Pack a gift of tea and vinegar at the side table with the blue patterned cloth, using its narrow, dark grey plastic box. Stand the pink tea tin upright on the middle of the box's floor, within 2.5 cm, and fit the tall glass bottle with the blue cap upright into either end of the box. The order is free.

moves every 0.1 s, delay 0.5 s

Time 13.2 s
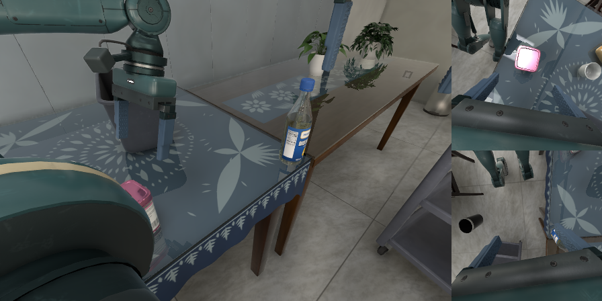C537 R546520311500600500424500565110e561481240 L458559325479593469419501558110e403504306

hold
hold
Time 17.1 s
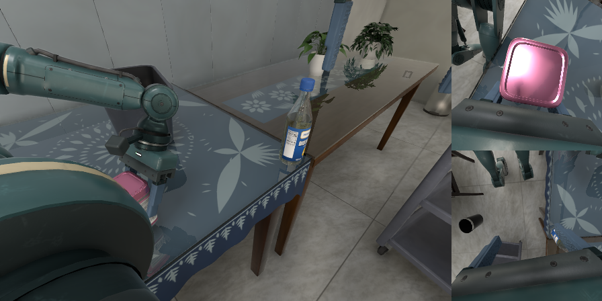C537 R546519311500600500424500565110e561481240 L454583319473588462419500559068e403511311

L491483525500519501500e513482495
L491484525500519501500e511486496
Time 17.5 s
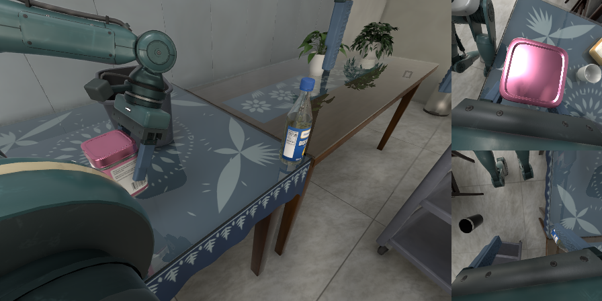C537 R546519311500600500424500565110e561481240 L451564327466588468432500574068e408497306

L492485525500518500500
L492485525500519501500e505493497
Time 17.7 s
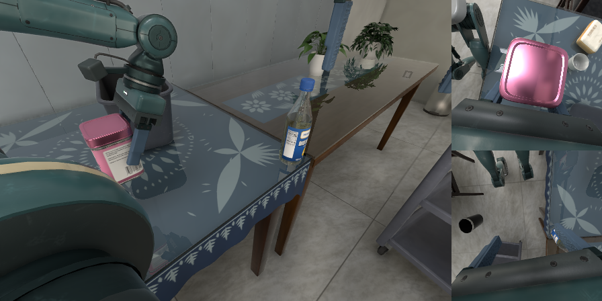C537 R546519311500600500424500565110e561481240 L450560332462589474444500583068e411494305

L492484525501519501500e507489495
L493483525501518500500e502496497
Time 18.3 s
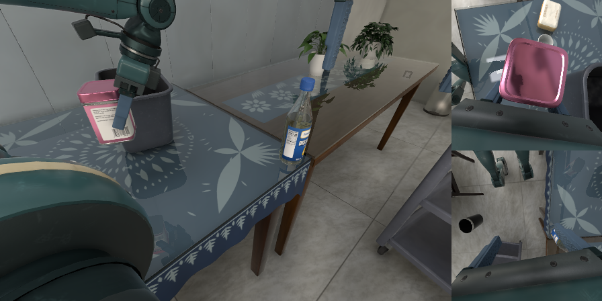C537 R546519311500600500424500565110e561481240 L444550349454588492483500599068e414490304

L495488518500514500500
L496491513501510500500
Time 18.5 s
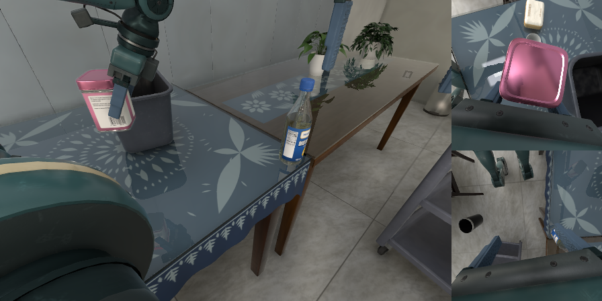C537 R546519311500600500424500565110e561481240 L442546355454589499497500600068e413490304

L498494508501506500500
L499497504500503500500
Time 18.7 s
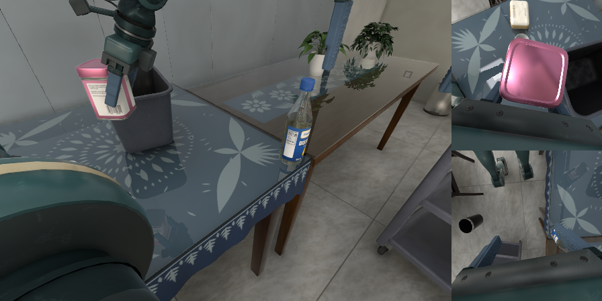C537 R546519311500600500424500565110e561481240 L441543360454589505511500599068e413491305

hold
L500500500500500501500
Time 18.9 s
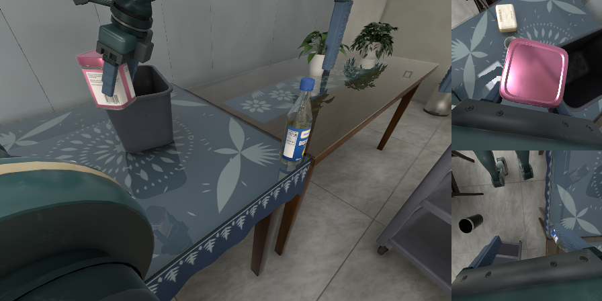C537 R546519311500600500424500565110e561481240 L439540365454588510523501597068e412492305

hold
hold
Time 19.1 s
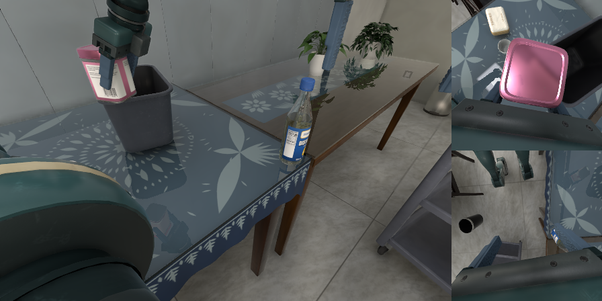C537 R546519311500600500424500565110e561481240 L439538367455588514530500596068e412492305

L498499507500503500500
L495499516500508500500
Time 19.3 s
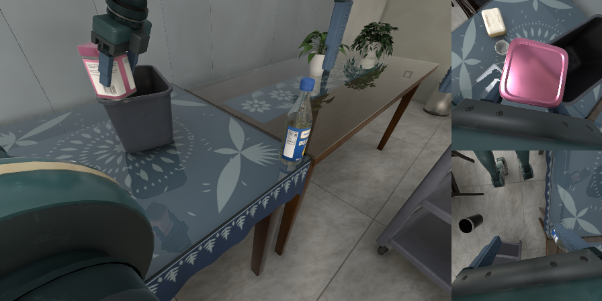C537 R546519311500600500424500565110e561481240 L438538368456589515531500595068e412492305

L492499527500512500500
L490499535501516501500
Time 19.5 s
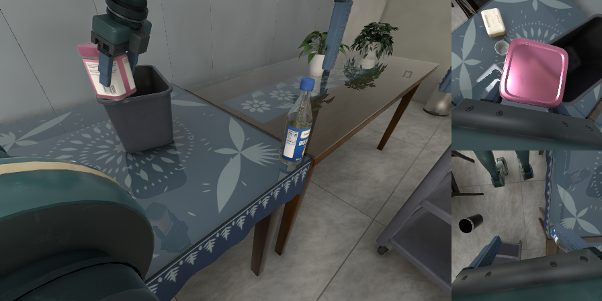C537 R546519311500600500424500565110e561481240 L438538368455588514531500595068e412492305

L488499539501518501500
L488499541500519500500
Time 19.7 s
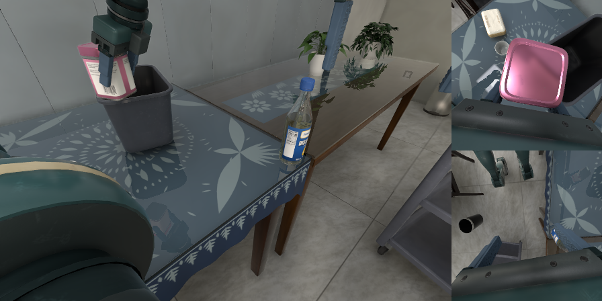C537 R546519311500600500424500565110e561481240 L438538369455588515532500595068e412493305

L488499542500519500500
L488499542501519501500
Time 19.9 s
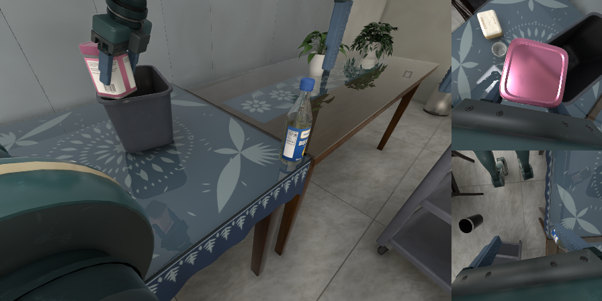C537 R546519311500600500424500565110e561481240 L437538372457588517537500593068e412493306

L488498542501519501500
L489500542501519500500
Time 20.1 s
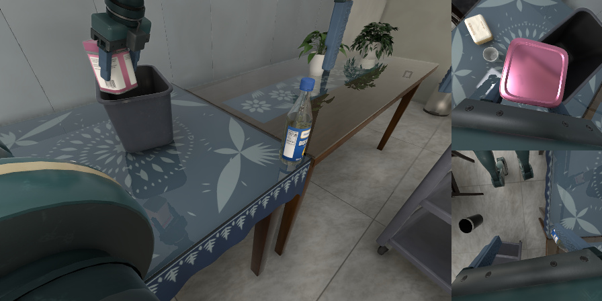C537 R546519311500600500424500565110e561481240 L435538379459588522547500588068e412495308

L489508541501519500500
L490519538501518501500
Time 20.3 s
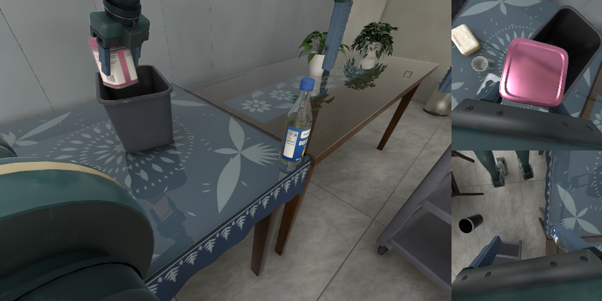C537 R546519311500600500424500565110e561481240 L432538391464589528562500578068e412499313

L493534527501512501500
L497547513501506500500e493518506
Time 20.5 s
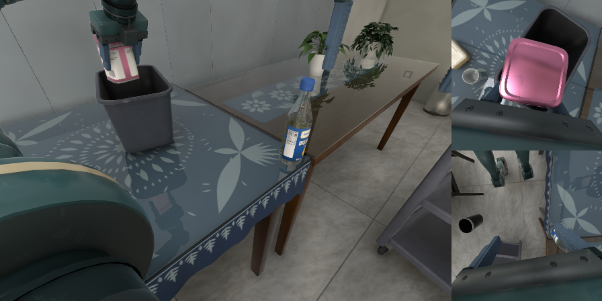C537 R546519311500600500424500565110e561481240 L430538397467589532570501571068e413500314

L500553504
L501554501
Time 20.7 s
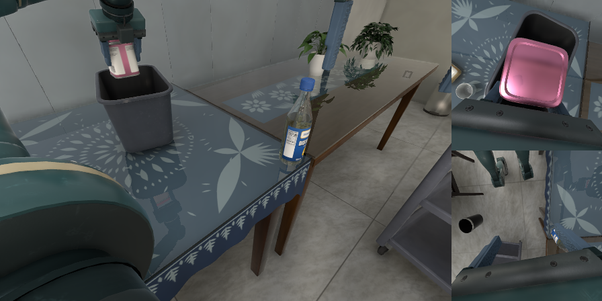C537 R546519311500600500424500565110e561481240 L427539407472589537580500561068e415503318

L501554500
L500553499
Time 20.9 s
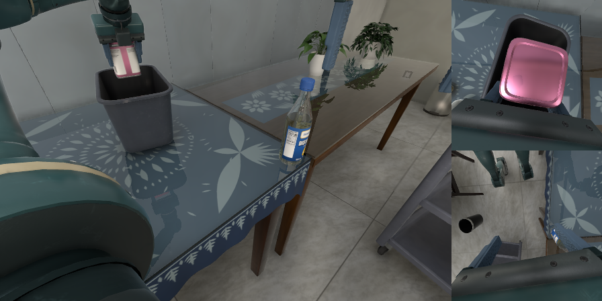C537 R546519311500600500424500565110e561481240 L424545416477588541588501547068e416508323

L500548499
L501541499
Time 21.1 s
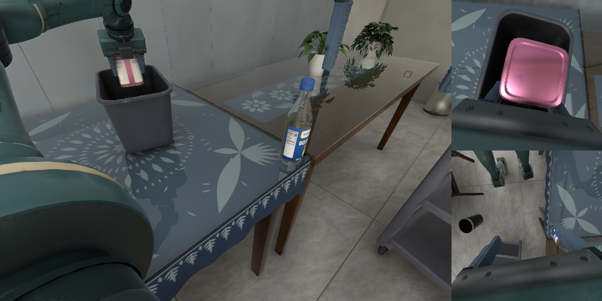C537 R546519311500600500424500565110e561481240 L424556419479588542589500545068e414512324

L501530500
L500519500500501499500
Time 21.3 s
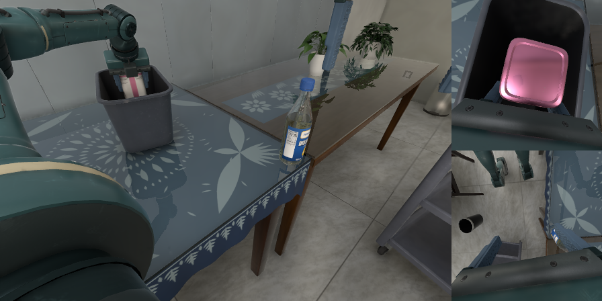C537 R546519311500600500424500565110e561481240 L424568419479588542590500545068e412517324

L500511500
L501507499500500500500
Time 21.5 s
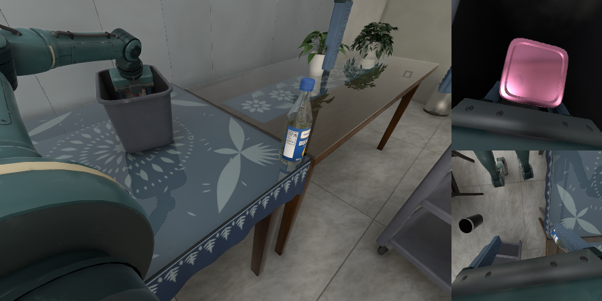C537 R546519311500600500424500565110e561481240 L424580419479588542589500545068e411521325

L501503500
hold
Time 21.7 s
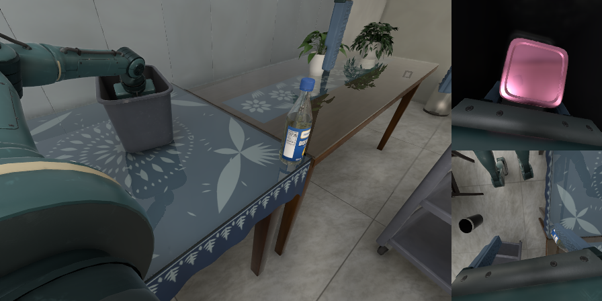C537 R546519311500600500424500565110e561481240 L424587418478588542589500545068e411523326

hold
L499502500500500500526
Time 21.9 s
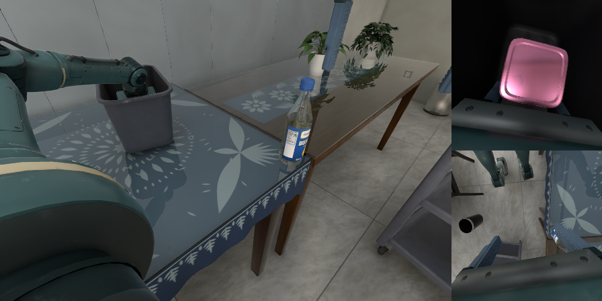C537 R546519311500600500424500565110e561481240 L424592419479588542590500544068e412524327

L499500500
L499492500
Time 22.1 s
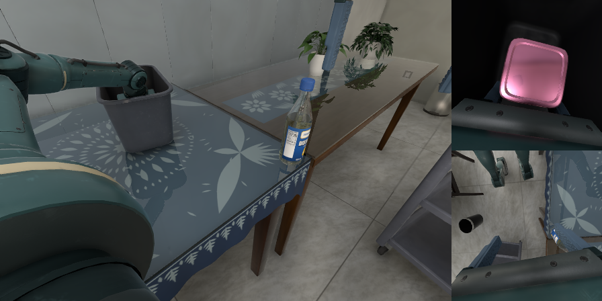C537 R546519311500600500424500565110e561481240 L424593419479588542590500544068e412525327

L500480500
L500467500
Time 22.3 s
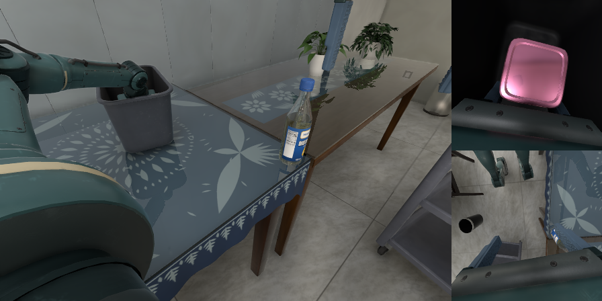C537 R546519311500600500424500565110e561481240 L424593419479588542590500544068e412525327

L500456500e501483495
L500451500
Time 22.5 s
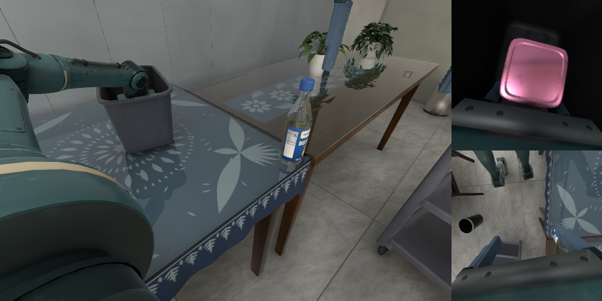C537 R546519311500600500424500565110e561481240 L424593419479588542590500544074e412525327

L500447500500499500516
L500447500
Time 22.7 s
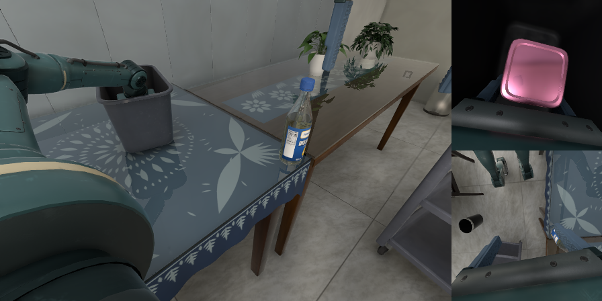C537 R546519311500600500424500565110e561481240 L424591419479588542590500544093e411524326

L500449500500500501500
L500454500
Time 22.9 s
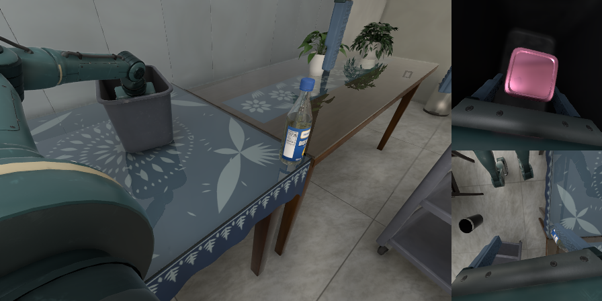C537 R546519311500600500424500565110e561481240 L424582419480588542590500544094e411520325

L500461500
L500472501
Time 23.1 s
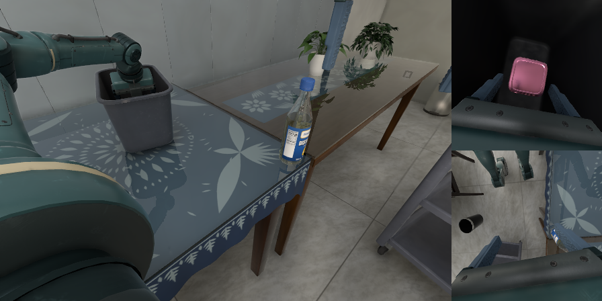C537 R546519311500600500424500565110e561481240 L424574419480588542590500544094e411518324

L500483501
L500492500
